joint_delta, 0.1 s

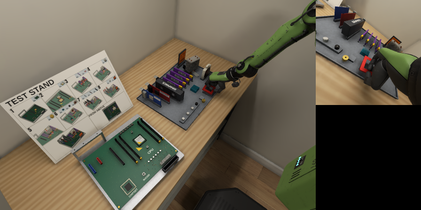R joints -52 130 112 -21 130, 496 -354 23, 1 1 -100, 100 1 1, 0, tips 17 34 107, 19 55 108, 6 44 66, -10 42 59. Torso joints 631. Base. Camera 292 343 730, 40 -48 -78, -77 -64 0

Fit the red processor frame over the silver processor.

R497501499499501500t501506497i501495498m500500497r500501497 T509 B500500500
